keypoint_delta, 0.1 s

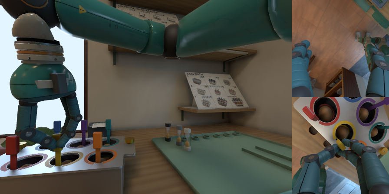R -175 85 242, -4 96 27, 47 -22 86, 0, tips 0 -10 145, 12 10 147, -12 -1 143. L -429 -12 -330, 0 100 0, 70 0 72, 126, tips 0 75 145, 12 -74 147, -12 -74 147. Base. Head -46 0. Camera 230, 0 0 100, 100 0 0

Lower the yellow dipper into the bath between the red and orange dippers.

R500500500500500500500500500t500498499i500503499m500502499 B500500500
